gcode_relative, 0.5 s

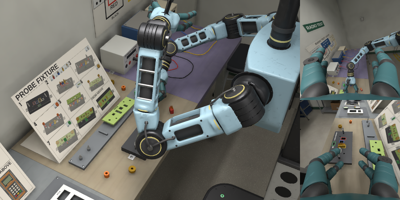R 472 51 102, -5 83 -56, 100 6 0, 43, tips 19 -30 131, 19 30 131, -19 30 132, -19 -24 130. L 381 63 520, 22 -96 -18, -96 -17 -24, 112, tips 19 66 131, 19 -66 131, -19 -66 131, -19 66 131. Base. Camera -65 999 1080, 36 -65 -67, -87 -49 0

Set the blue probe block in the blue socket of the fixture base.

T1 G91 G1 X29.0 Y-68.9 Z-26.2 A0.8 B-0.2 C1.9 S42.6
T2 G91 G1 X-0.1 Y-0.4 Z0.0
